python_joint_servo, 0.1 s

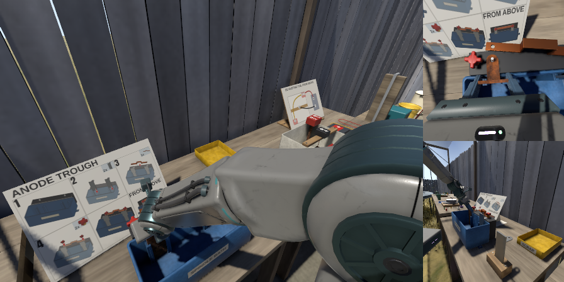R joints -16 4 39 131 -35 18 45, 350 345 143, 40 33 -85, 64 -77 0, 56. Torso joints 432. Base. Camera 13 156 657, 84 6 -53, 7 -100 0
arm.servo_j([-0.285, 0.077, 0.675, 2.284, -0.612, 0.318, 0.794])
arm.gripper.move(0.056)
torso.move(0.432)
base.move(0.000, 0.000, 0.000)

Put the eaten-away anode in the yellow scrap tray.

arm.servo_j([-0.250, 0.044, 0.701, 2.264, -0.487, 0.349, 0.670])
arm.gripper.move(0.045)
